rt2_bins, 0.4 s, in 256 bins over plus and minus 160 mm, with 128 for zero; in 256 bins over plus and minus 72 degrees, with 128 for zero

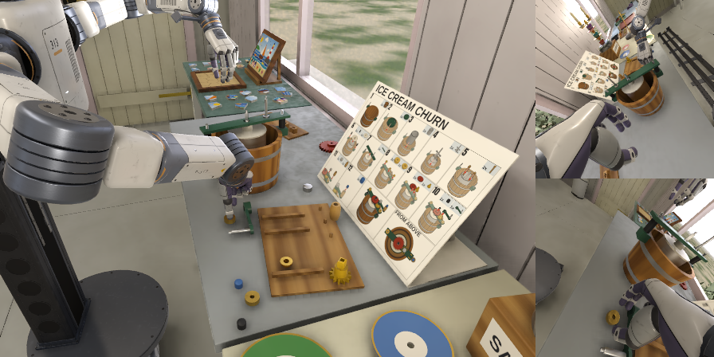R 467 -189 818, 0 0 -100, 13 99 0, 36, tips 15 22 125, 23 72 126, 6 72 125, -10 40 66, -21 39 60. L 488 239 1012, 0 0 -100, -45 89 0, 35, tips 15 -22 125, 24 -72 126, 6 -71 125, -10 -40 66, -21 -39 60. Base. Camera 431 -895 1341, 15 83 -53, 98 -18 0

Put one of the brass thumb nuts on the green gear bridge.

0 126 129 109 128 128 127 186 128 133 128 128 124 128 128 125 128 128 128 128 128 128 128 128 128 128 128 128 128 163 128 128 128 128 128 128 128 128 128 128 128 128 128 128 128 128 128 128
